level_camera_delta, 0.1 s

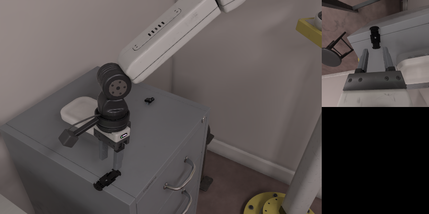R -106 494 449, -11 99 -13, -76 0 65, 34. Camera 1332, 1 61 79, 100 -1 0

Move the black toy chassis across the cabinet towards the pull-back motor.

R499505500500500500500
